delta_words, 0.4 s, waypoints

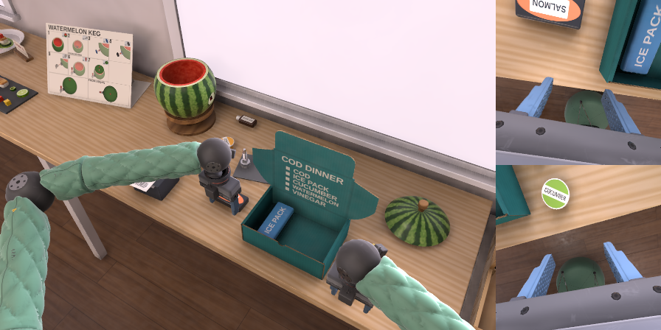R 201 952 464, 8 99 11, 82 0 -57, 72. L -114 952 761, 3 100 4, 81 0 -59, 72. Base. Camera 1095, -3 72 69, 100 5 0

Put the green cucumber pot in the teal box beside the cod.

R right 23 down 68 away 63 tipaway 2 ccw 3 tipright 1 open 11 L left 38 down 31 away 120 tipaway 3 ccw 2 tipright 2 open 4 B500500500
